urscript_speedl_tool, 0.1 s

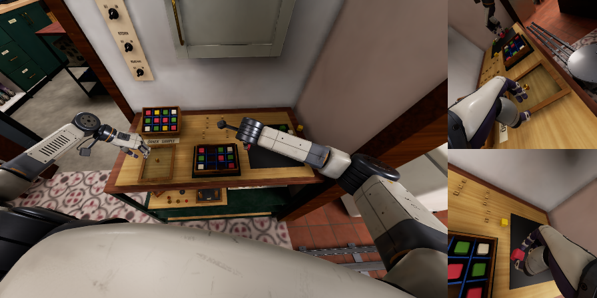R 105 536 410, 0 100 0, 39 0 92, 11, tips 15 28 125, 15 65 125, 7 43 68, -10 41 60, -22 41 55. L -379 573 373, 0 100 0, -99 0 -12, 25, tips 14 -27 124, 24 -67 125, 7 -67 126, -10 -40 66, -21 -39 60. Base. Camera 643, 0 81 58, 100 0 0

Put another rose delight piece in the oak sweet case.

speedl(in_tool([0.208, -0.109, 0.003, 0.00, -0.02, -0.64]), a=5) # right
rq_move(255) # right
set_thumb([0.000, 0.000, 0.000]) # right
set_index([0.000, 0.000, 0.000]) # right
set_middle([0.000, 0.000, 0.000]) # right
set_ring([0.000, 0.000, 0.000]) # right
set_little([0.000, 0.000, 0.000]) # right
speedl(in_tool([0.000, 0.000, 0.000, 0.00, 0.00, 0.00]), a=5) # left
rq_move(187) # left
set_thumb([0.000, 0.000, 0.000]) # left
set_index([0.000, 0.000, 0.000]) # left
set_middle([0.000, 0.000, 0.000]) # left
set_ring([0.000, 0.000, 0.000]) # left
set_little([0.000, 0.000, 0.000]) # left
set_base([0.000, 0.000, 0.00])
